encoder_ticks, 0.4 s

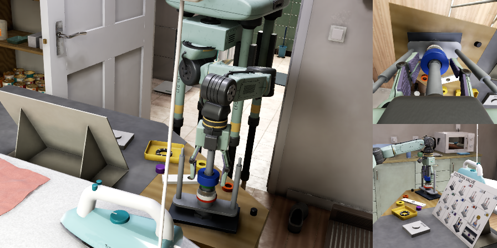R joints -67 102 81 69 -98 -102 -22, 746 327 137, 0 0 -100, 32 -95 0, 70. Torso joints 585. Camera 1670 732 760, -80 -42 -43, -50 86 8
1280,3205,2973,2832,933,889,1802,70,585

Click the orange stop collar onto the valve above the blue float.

1224,3217,2962,2916,908,888,1770,70,585
